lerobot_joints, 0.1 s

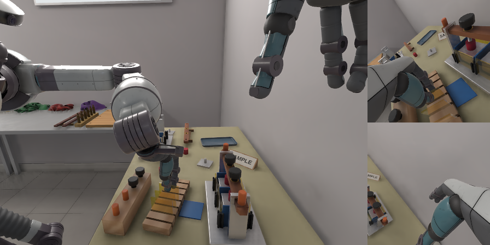R joints 23 110 19 91 106 -64 8, 680 -612 430, 0 0 -100, 100 0 0, 119, tips 21 -14 152, 30 130 154, 6 130 155. L joints 119 -13 -100 87 72 -113 150, 588 -284 79, 0 1 -100, -61 -79 -1, 0, tips 21 -49 153, 34 -68 155, 9 -69 154. Torso joints 406. Base. Camera 446 -784 461, 35 88 -32, 93 -37 -2
{"right_j1.pos": 23.3, "right_j2.pos": 110.3, "right_j3.pos": 18.5, "right_j4.pos": 91.2, "right_j5.pos": 105.7, "right_j6.pos": -64.0, "right_j7.pos": 8.3, "right_grip.pos": 100, "right_thumb_x.pos": 21.3, "right_thumb_y.pos": -13.6, "right_thumb_z.pos": 151.9, "right_index_x.pos": 29.9, "right_index_y.pos": 129.6, "right_index_z.pos": 153.6, "right_middle_x.pos": 5.7, "right_middle_y.pos": 130.3, "right_middle_z.pos": 154.5, "left_j1.pos": 119.1, "left_j2.pos": -12.7, "left_j3.pos": -100.0, "left_j4.pos": 87.0, "left_j5.pos": 71.9, "left_j6.pos": -113.0, "left_j7.pos": 149.7, "left_grip.pos": 0, "left_thumb_x.pos": 21.3, "left_thumb_y.pos": -49.0, "left_thumb_z.pos": 153.1, "left_index_x.pos": 34.0, "left_index_y.pos": -67.6, "left_index_z.pos": 155.1, "left_middle_x.pos": 8.8, "left_middle_y.pos": -68.5, "left_middle_z.pos": 153.8, "t1.pos": 406.2, "forward.pos": 0.0, "left.pos": 0.0, "turn_left.pos": 0.0}

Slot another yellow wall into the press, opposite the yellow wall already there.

{"right_j1.pos": 23.3, "right_j2.pos": 110.3, "right_j3.pos": 18.5, "right_j4.pos": 91.3, "right_j5.pos": 105.6, "right_j6.pos": -64.0, "right_j7.pos": 8.3, "right_grip.pos": 100, "right_thumb_x.pos": 21.2, "right_thumb_y.pos": -13.5, "right_thumb_z.pos": 151.9, "right_index_x.pos": 30.0, "right_index_y.pos": 129.5, "right_index_z.pos": 153.6, "right_middle_x.pos": 5.7, "right_middle_y.pos": 130.2, "right_middle_z.pos": 154.5, "left_j1.pos": 120.2, "left_j2.pos": -12.4, "left_j3.pos": -98.4, "left_j4.pos": 87.6, "left_j5.pos": 72.7, "left_j6.pos": -114.3, "left_j7.pos": 149.3, "left_grip.pos": 0, "left_thumb_x.pos": 23.5, "left_thumb_y.pos": -67.1, "left_thumb_z.pos": 146.8, "left_index_x.pos": 31.9, "left_index_y.pos": -58.0, "left_index_z.pos": 151.6, "left_middle_x.pos": 8.2, "left_middle_y.pos": -61.5, "left_middle_z.pos": 150.6, "t1.pos": 406.3, "forward.pos": -0.1, "left.pos": 0.2, "turn_left.pos": 0.0}
